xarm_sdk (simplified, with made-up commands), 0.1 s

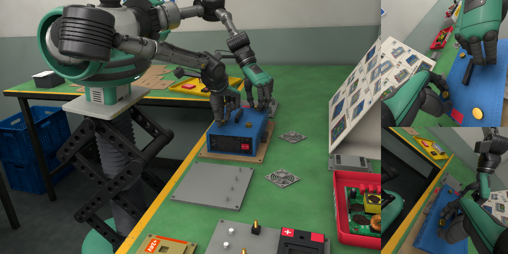R 403 -42 90, 0 -1 -100, 6 100 -1, 27, tips 15 26 124, 24 68 126, 6 67 126, -10 41 66, -22 39 60. L 482 99 87, 0 2 -100, -79 61 1, 27, tips 15 -26 124, 23 -68 126, 7 -68 125, -10 -40 66, -21 -39 60. Base. Camera 681 -938 492, -36 84 -41, 93 36 -8
right.set_servo_cartesian([403.4, -41.6, 90.3, -179.6, 0.2, 176.7])
right.set_gripper_position(238)
right.move_thumb(15.2, 25.6, 124.4)
right.move_index(23.7, 67.7, 125.8)
right.move_middle(6.2, 67.4, 125.6)
right.move_ring(-10.2, 40.5, 66.0)
right.move_little(-21.7, 38.7, 59.6)
left.set_servo_cartesian([482.2, 98.9, 87.4, 179.7, 0.9, -127.9])
left.set_gripper_position(238)
left.move_thumb(15.1, -25.9, 124.4)
left.move_index(23.4, -68.1, 125.6)
left.move_middle(6.6, -67.5, 125.2)
left.move_ring(-9.8, -40.3, 66.2)
left.move_little(-21.0, -38.8, 59.6)
base.move(0.0, 0.0, 0.0)

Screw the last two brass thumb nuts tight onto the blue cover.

right.set_servo_cartesian([404.8, -43.2, 92.0, -179.7, 0.2, 200.7])
right.set_gripper_position(240)
right.move_thumb(14.6, 25.2, 124.2)
right.move_index(23.7, 67.8, 125.9)
right.move_middle(6.2, 67.1, 125.6)
right.move_ring(-10.3, 40.6, 65.2)
right.move_little(-21.5, 38.7, 59.7)
left.set_servo_cartesian([483.0, 98.2, 88.3, 179.9, 1.4, -103.9])
left.set_gripper_position(236)
left.move_thumb(15.2, -25.3, 124.3)
left.move_index(23.4, -68.6, 125.8)
left.move_ring(-9.8, -40.4, 65.3)
left.move_little(-20.7, -38.7, 59.6)
base.move(-0.1, 0.0, 0.0)
